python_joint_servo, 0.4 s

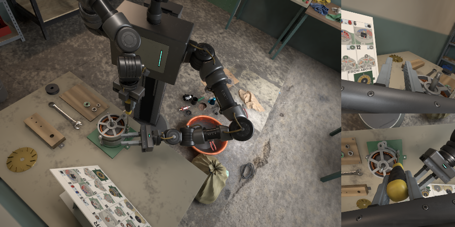R joints 147 -8 -123 106 -33 42 -139, 406 33 304, 1 0 -100, 18 98 0, 29. L joints 72 47 -110 120 27 -3 -117, 510 57 196, 43 -90 1, -90 -43 0, 24. Torso joints 725. Base. Camera 858 215 973, -58 -1 -81, -27 95 18
right.servo_j([2.559, -0.143, -2.143, 1.857, -0.581, 0.741, -2.434])
right.gripper.move(0.029)
left.servo_j([1.250, 0.828, -1.924, 2.090, 0.463, -0.056, -2.047])
left.gripper.move(0.024)
torso.move(0.725)
base.move(0.000, 0.000, 0.000)

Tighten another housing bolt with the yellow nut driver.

right.servo_j([2.550, -0.148, -2.148, 1.866, -0.577, 0.722, -2.452])
right.gripper.move(0.000)
